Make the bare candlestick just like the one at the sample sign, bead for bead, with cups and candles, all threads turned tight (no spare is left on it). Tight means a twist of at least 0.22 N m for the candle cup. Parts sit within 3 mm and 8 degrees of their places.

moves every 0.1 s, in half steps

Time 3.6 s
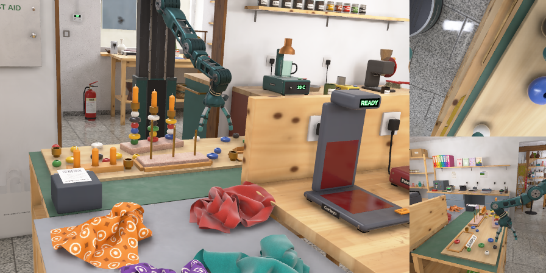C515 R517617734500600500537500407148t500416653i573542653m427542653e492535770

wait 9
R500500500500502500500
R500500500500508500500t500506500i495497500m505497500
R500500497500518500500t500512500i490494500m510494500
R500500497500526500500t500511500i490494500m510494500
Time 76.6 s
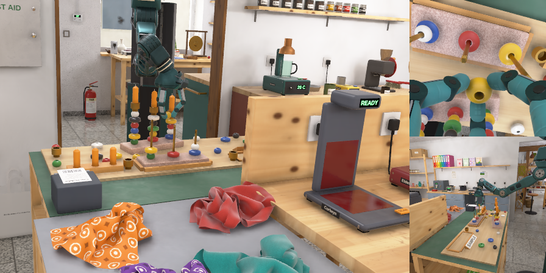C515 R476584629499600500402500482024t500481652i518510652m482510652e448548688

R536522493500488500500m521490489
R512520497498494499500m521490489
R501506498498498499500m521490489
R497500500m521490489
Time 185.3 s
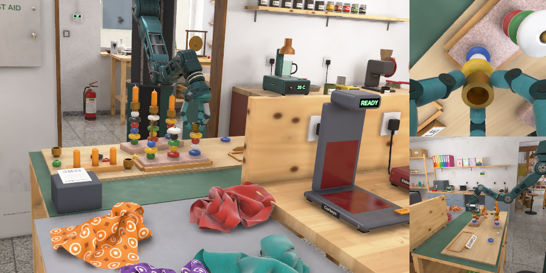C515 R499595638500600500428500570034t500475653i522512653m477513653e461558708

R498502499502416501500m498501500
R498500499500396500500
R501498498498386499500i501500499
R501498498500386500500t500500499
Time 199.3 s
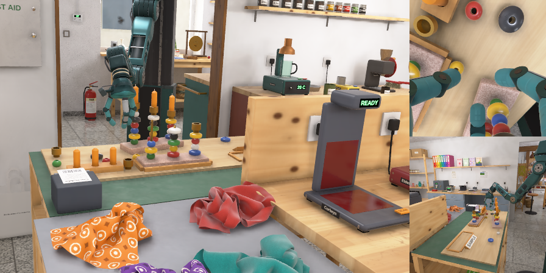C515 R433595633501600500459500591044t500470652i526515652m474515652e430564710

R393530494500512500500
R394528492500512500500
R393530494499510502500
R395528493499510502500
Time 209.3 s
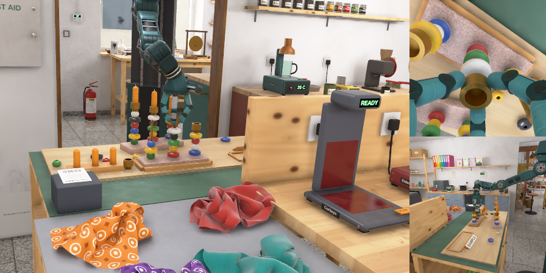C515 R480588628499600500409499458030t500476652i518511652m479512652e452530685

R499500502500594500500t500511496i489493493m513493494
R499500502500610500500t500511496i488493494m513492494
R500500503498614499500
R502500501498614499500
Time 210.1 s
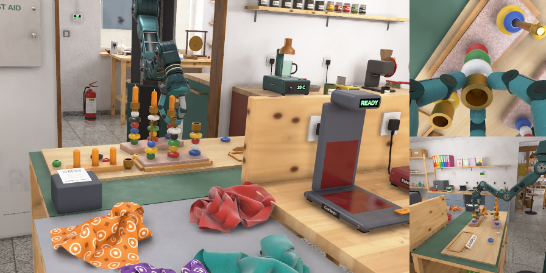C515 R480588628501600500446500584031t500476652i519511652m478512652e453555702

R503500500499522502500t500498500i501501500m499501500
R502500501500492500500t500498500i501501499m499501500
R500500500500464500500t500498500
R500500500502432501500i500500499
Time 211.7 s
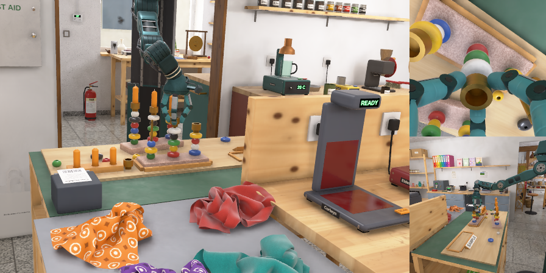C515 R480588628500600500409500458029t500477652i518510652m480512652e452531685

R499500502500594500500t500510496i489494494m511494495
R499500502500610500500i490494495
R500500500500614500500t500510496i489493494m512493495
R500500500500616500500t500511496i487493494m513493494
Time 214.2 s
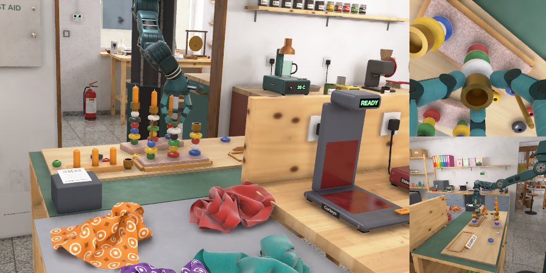C515 R480589628500600500417500445031t500476653i521512653m479512654e452527683

R500500500500510500500t500499500i495497500
R498502499499536502500t500504498i497498498m506497497
R499502502500568500500t500508497i493496496m511494496
R499500502500594500500t500510497i490495495m513492495
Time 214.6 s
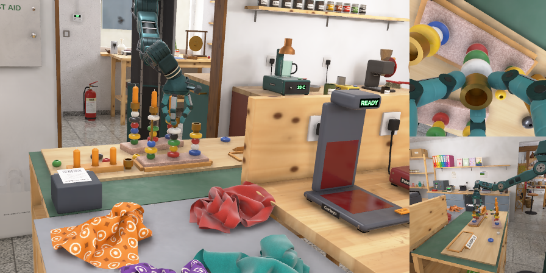C515 R480589628500600500406500466030t500476652i519511652m480512653e451536687

R499500502500610500500t500511496i489494494m514492494
R500500500500614500500t500511496i488493494m515492494
R502500501500614500500t500512495i487492493m516491492
R502500501500614500500i488493494m515491493
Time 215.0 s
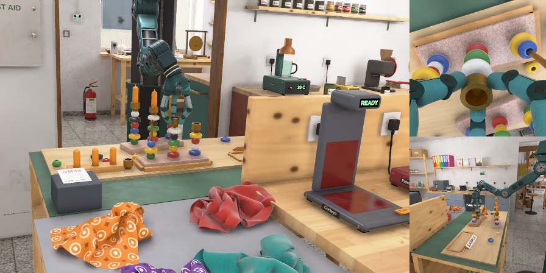C515 R480589628499600501410499544028t500477652i518511652m480511653e450550697

R502498501498600499500t500506498i494496497m507496497
R503498500497578500500t500499500i500500501m499500500
R503498500499548502500i501500500
R503500500500520500500t500498500i501501500m499501500
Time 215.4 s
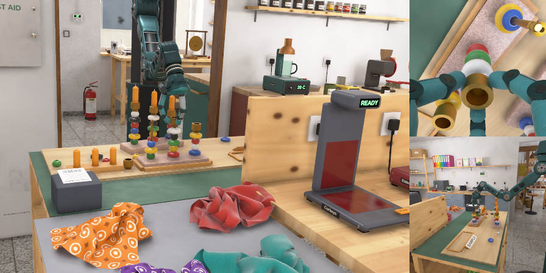C515 R480588628500600500449500586032t500476653i520512653m479512653e453555702

R500500500500490500500t500497500i501501499m499501500
R500502500500464500500t500496500i502501499m498501499
R499502502502434501500t500498500
R499500502502406501500i502501500m498501500
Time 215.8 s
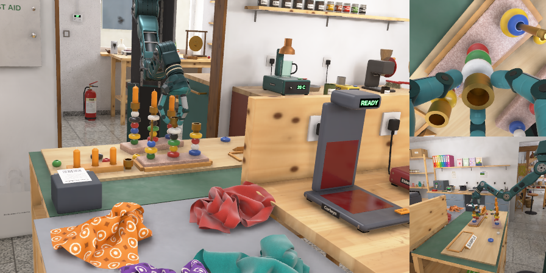C515 R480589629500600500430500572037t500472653i522513652m477513653e452554701

R498498499500390500500m499501500
R500500497500386500500
R500500497501386498500
R501500498501386498500t500501500m501500500
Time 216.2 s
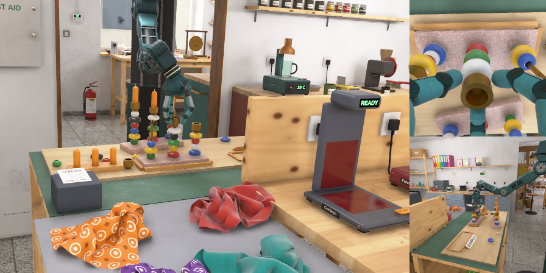C515 R480589628499600500400499499038t500472653i523513652m476514653e450543692

R500498500500400497500t500505500i496498500m505497500
R500498500498422499500t500505500
R500500500500452500500t500505500i496498500m505497500
Rt500501500i496497500m501500500
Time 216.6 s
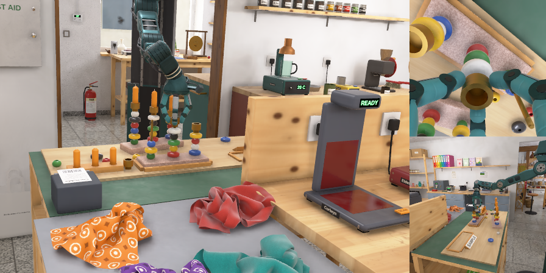C515 R480589628500600500417500445031t500476653i520512653m479512653e452528683

R500500500500510500500t500502499i499499499m503498499
R498500499500536500500t500506497i493496497m508495496
R497500500500568500500t500511496i489494495m513492494
R499500502500594500500t500509497i490495496m511493495
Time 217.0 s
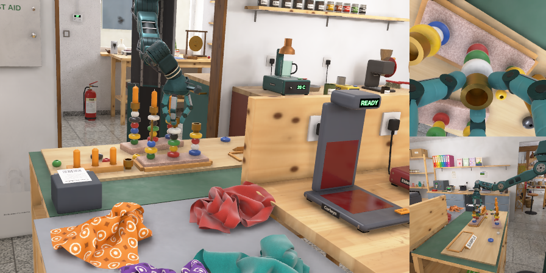C515 R480589628500600500406500466029t500476653i519511652m480512653e451536687

R499500502500610500500m512493495
R499500502500614500500t500510496i489494495m513492494
R500500500500614500500t500511495i488493494m514492493
R500500500500614500500
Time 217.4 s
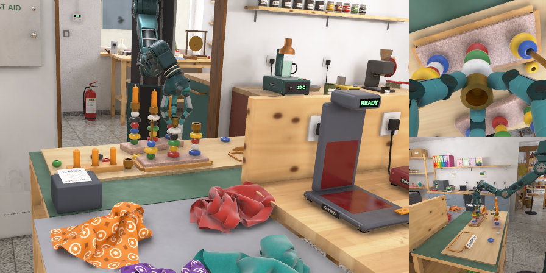C515 R480589628499600501410499544028t500477653i519511652m480511653e450551697

R502498501498600499500t500505498i494497497m507496497
R502498501498578499500t500499500i501500500m500500501
R501498498500548500500t500499500m499500500
R501498498499520502500t500498500i501501500m499501500
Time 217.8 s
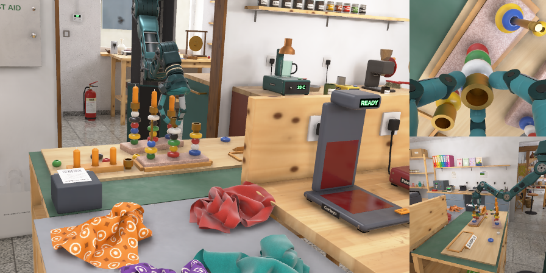C515 R480589628501600500449500586032t500476653i520512652m478512654e453555702

R502500501499490502500t500498500i502501500m499501499
R502502501500464500500t500496500i503502500m498501499
R499502502502434501500
R497500500502406501500t500499500
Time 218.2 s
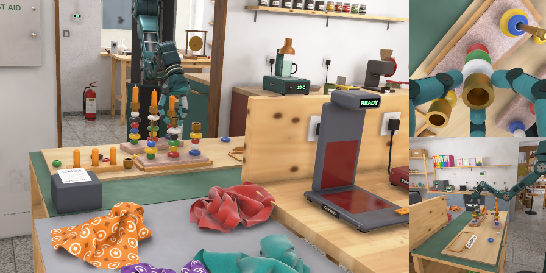C515 R480589628500600500436500577037t500473653i522513653m477513653e452554701

R498500499500390500500
R500500497501386498500
R500500500501386498500
R500500500501386498500t500501500i499500500m501499500
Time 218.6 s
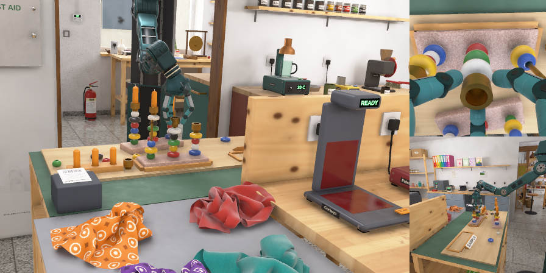C515 R480589628499600500400499499039t500472653i523514653m476514653e450544692

R501500498501400498500t500505500i495497500m505497500
R501498498501422498500t500505500
R500498500500452500500t500505500i495497500m505497500
R499498502500480500500t500500499i495497500m501500500
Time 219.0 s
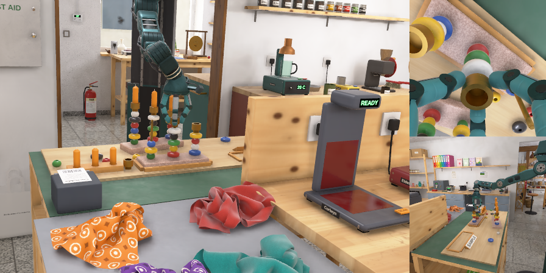C515 R480589628500600500417500445031t500476653i520511653m479512653e452527683

R499500502t500504498i495497498m506497497
Rt500509497i491495495m511494495
Rt500509497i490494494m511494495
R500500500500514500500
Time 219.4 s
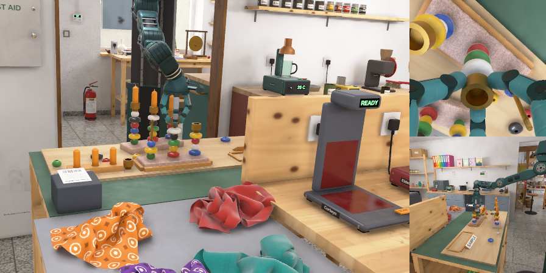C515 R480589628500600500418500443029t500477652i519511653m480512653e452526683

R500500500500536500500
R500500500500566500500
R499500502500594500500
R499500502500610500500
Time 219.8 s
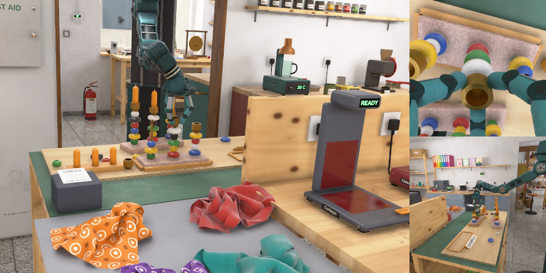C515 R480589628500600500400500494029t500477652i519511652m480511653e450540689

R499500502500614500500t500509496i489493494m512493494
R500500500499616502500t500511496i487492494m513492494
R502498501499616502500
R502498501498600499500t500505498i494496497m506496497
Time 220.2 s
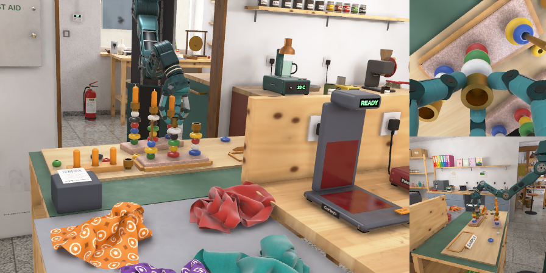C515 R480589629500600501428499569028t500477652i519511652m480511652e451553699

R500498500498576499500t500499500i500500499m499500500
R501498498500548500500i501500500
Rt500498500i501501500m499501500
R502500501499490502500t500498500i502501500m499501500
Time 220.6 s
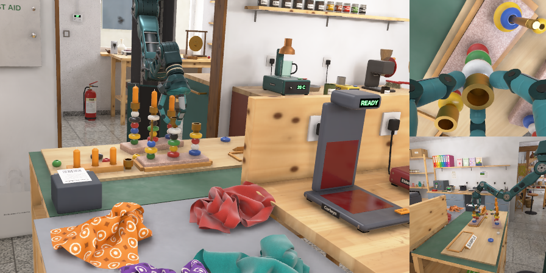C515 R480589628500600500450500586033t500475652i521512653m478513653e454555702

R500500500499464502500t500497500i502501500m498501500
R499502502502434501500
R499500502502406501500i502501500
R500500500501390498500
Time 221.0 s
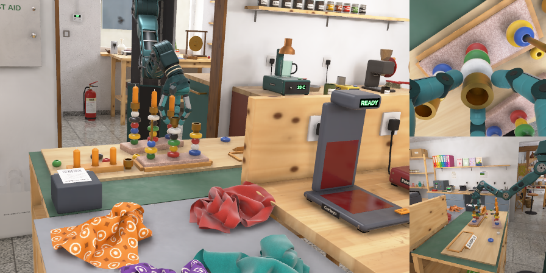C515 R480589629499600500413499549038t500473653i523513653m476514653e451553699

R500500497501386498500
R498500499501386498500
R500498500501386498500t500501500i499500500m502499500
R500498500501400498500t500505500i495497500m506497500
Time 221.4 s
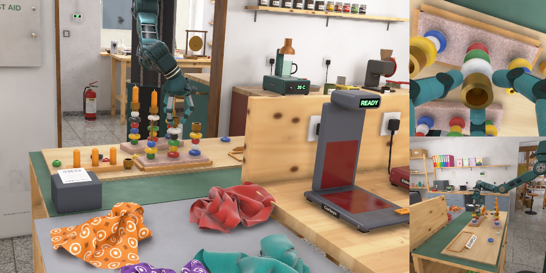C515 R480589628499600500405499470037t500473652i523513653m477513653e450539689

R501498498500422500500
R500500500500452500500t500505500i495497500m506497499
R500500500500480500500t500502499i499499499m503498498
R500500500500510500500t500505498i494496497m508495496
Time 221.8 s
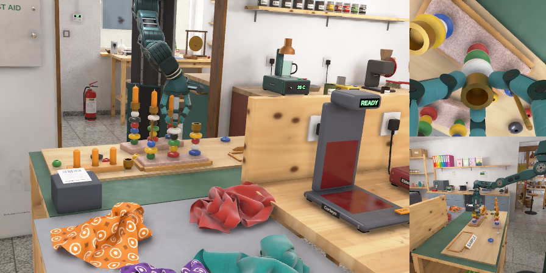C515 R480589628499600500417499444031t500476653i520512653m480512653e452526683

R500500500500536500500t500509496i488493494m513492494
R498500499500566500500t500512495i486492493m516491492
R500500500500594500500
R500498500498610499500
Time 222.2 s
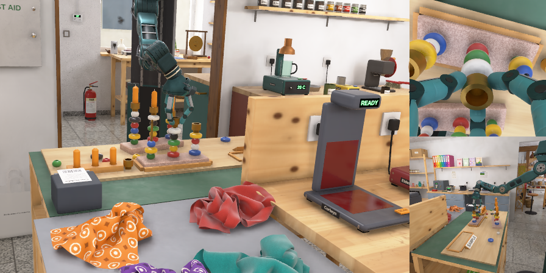C515 R480589628499600501400499494028t500477652i519511652m481511653e450540689

R500498500498614499500
R500498500500616500500
R500498500500614500500t500510496i488493494m514492493
R502498501497600500500t500505498i494497497m507496497
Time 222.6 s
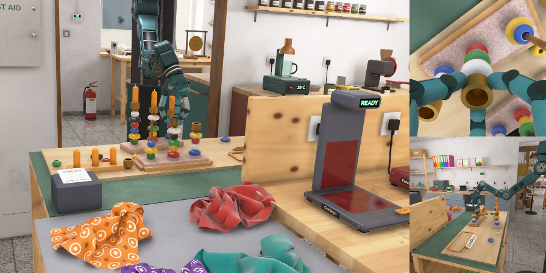C515 R480589629500600501427499569028t500477652i519511652m480511653e451553699

R500498500497578500500t500499500i500500501m500500501
R501498498500548500500i501500500m499500500
R501498498500520500500t500498500i501501500m499501500
R500500500500490500500t500498500i501501499m499501499
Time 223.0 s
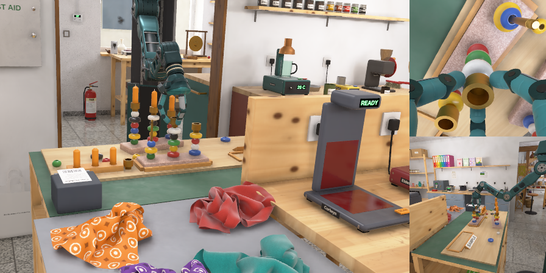C515 R480588628500600500450500587033t500475652i521512653m478513654e454555702

R500502500500464500500t500497500i502501499m499501499
R499502502502434501500
R499502502502406501500t500499500
R500500500500390500500i501501500m499501500
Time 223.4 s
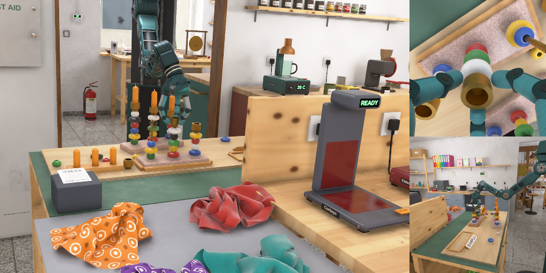C515 R480589629499600500413499549037t500473652i522513652m477513653e451552699

R500500500501386498500
R498500499501384498500
R501500498501384498500t500501500m501499500
R501498498500400497500t500505500i497498501m505497500
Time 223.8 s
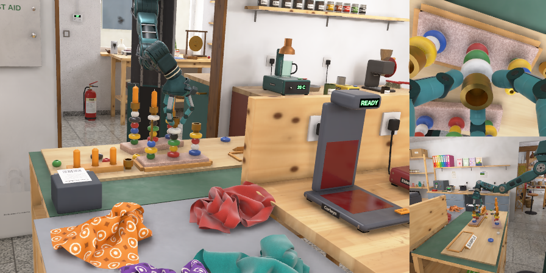C515 R480589628499600500405500469037t500473652i523513652m477513653e450539689

R500498500498424499500
R499500502500452500500t500505500i496498500m505497500
Rt500500499i495497500m500500499
R498500499500510500500t500502499i498499499m503498499
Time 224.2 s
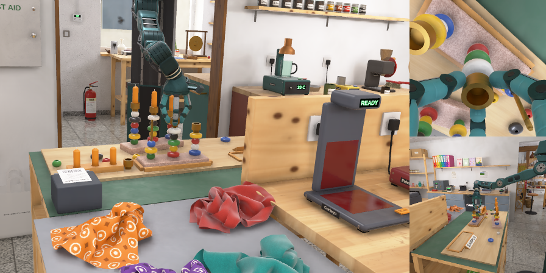C515 R480589629500600500418500443031t500476653i520512653m479512653e452526683

R498500499500538500500t500506497i493496496m508495496
R500500500500566500500t500510497i490494495m512493495
R500500500500594500500
R500500500500610500500
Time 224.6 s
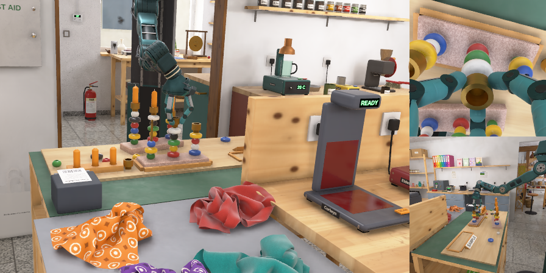C515 R480589628500600500400500494029t500477652i519511652m480511653e450540690

R500500500500614500500m512493495
R500500500500614500500t500510496i489493495m513492494
R500500500500614500500i488493494
R500498500498600499500t500505498i494497497m507496497
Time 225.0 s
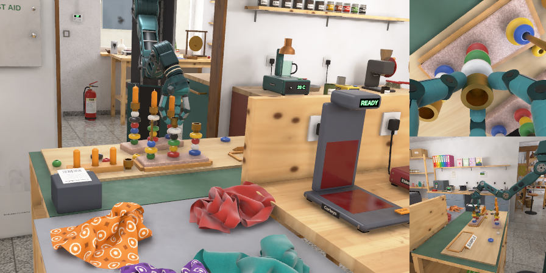C515 R480589628500600501427500569028t500477652i519511652m480511653e451553699

R500498500497578500500t500499500i501500500m499500500
R501498498499548502500
Rt500498500i501501500m499501500
R500500500500504500500t500498500i502501500m499501500
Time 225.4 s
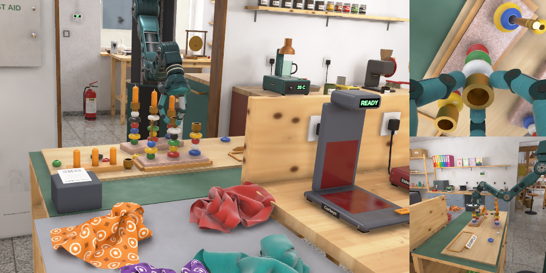C515 R480589628500600500450500587033t500475653i521512653m478513653e454555702

Rt500497500i503502500m498501500
Rm498501499
Ri501501500
R502500501502486501500
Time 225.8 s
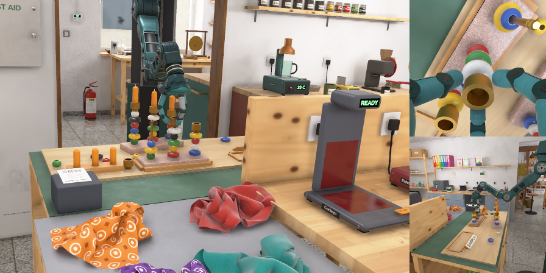C515 R480589628500600500450500586038t500473653i523513653m476514652e453555702

R502500501502464501500
R499500502500434500500
R497502500500406500500
R498500499500390500500i501500500
